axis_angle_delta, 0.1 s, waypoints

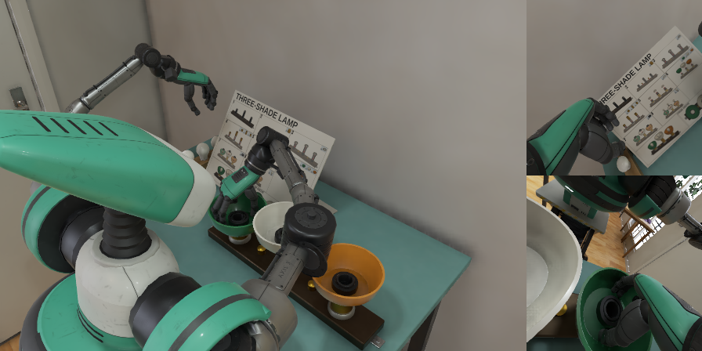R 416 157 97, -1 1 -100, -94 35 1, 69, tips 15 5 124, 23 89 126, 6 88 125, -10 40 66, -21 39 60. L 539 429 273, 15 -3 -99, -96 25 -15, 27, tips 15 -25 125, 21 -68 125, 4 -67 125, -13 -68 122, -27 -71 109. Base. Camera -137 -504 823, 57 59 -57, 71 -70 -1

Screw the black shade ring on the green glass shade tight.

right position: 0.0 0.1 0.0; rotation: -0.19 -0.12 -0.97 1.0; gripper: 6.1; thumb: 0.0 0.5 0.0; index: 0.0 -0.4 0.0; middle: 0.0 -0.5 0.0; ring: 0.0 0.0 -0.1; little: 0.0 0.0 0.0
left position: 0.0 0.1 0.0; rotation: -0.54 -0.79 -0.28 0.4; gripper: 2.6; thumb: 0.0 0.0 0.0; index: 0.0 -0.1 0.0; middle: 0.0 0.0 0.0; ring: 0.0 -0.1 0.0; little: 0.0 -0.1 0.0
base: 0.0 0.0 0.0
